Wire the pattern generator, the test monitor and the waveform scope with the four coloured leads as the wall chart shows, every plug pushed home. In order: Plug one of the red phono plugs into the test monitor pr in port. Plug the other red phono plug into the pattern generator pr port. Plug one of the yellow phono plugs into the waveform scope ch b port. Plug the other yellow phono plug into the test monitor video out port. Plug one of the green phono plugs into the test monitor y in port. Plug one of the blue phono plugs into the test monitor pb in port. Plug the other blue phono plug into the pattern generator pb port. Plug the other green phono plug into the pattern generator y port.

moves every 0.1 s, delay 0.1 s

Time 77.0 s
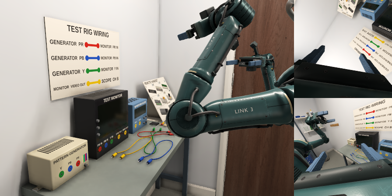C511 R606509499414507450449501586110e675576512 L542479444469506595415543470110e524538369

hold
L499501501499500499500
L496508506497501496500
L492519514493502490500
L488532522488503483500
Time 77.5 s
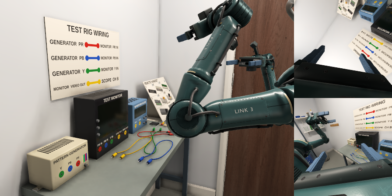C511 R606509499414507450449501586110e675576512 L541481445471511595416545469110e524538369

L485546529483503477500e501506506
L484561533479503472500e502508506
L486574533475502468500e503510510
L490585530471501465500e503512511
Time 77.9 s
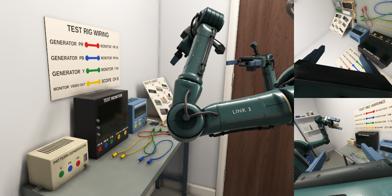C511 R606509499414507450449501586110e675576512 L535502458485543589434563458110e525541372

L495592524468499463500e503512511
L501597516466497463500e504513511
L506596507466495464500e505514510
L510591499466494466500e506515510
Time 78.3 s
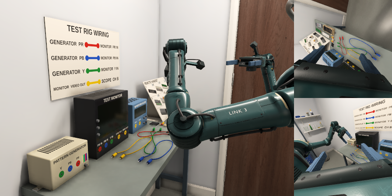C511 R606509499414507450449501586110e675576512 L533542467518579559471561427110e526546377

L512584491467493470500e506514509
L514574487469492474500e505512508
L513563484472492478500e505511507
L511550484476493483500e505510506
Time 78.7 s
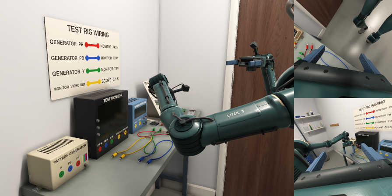C511 R606509499414507450449501586110e675576512 L539576463550584523501527404110e529552381

L509538486481495487500e504507505
L507525490487496491500e502504504
L504514494493498496500
hold
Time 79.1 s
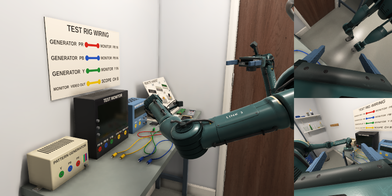C511 R606509499414507450449501586110e675576512 L542590458563577507510501401110e530556383

L500501500500500500500
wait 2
R500499500 L499499500
R500494500e500494500 L499494500e500494500
R500486500e500486500 L500486500e500486500
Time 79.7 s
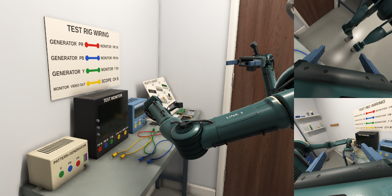C511 R606509499414507450449501586110e675576512 L542591458563577507510500401110e530556383

R500479500e500479501 L500478500e500479500
R500475500e499476503 L500474500e499477500
R500476500e499476503 L500475500e499478500
R500478500e500479501 L500478500e500480500
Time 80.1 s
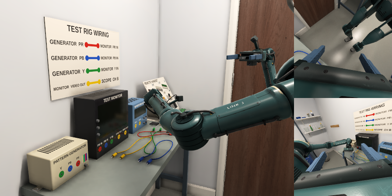C511 R606501499414507450449501586110e675568513 L542583458563577507510500401110e530548383

R500482500e501482498 L500482500e501481500
R500489500e502487495 L500489500e501484500
hold
R500500500
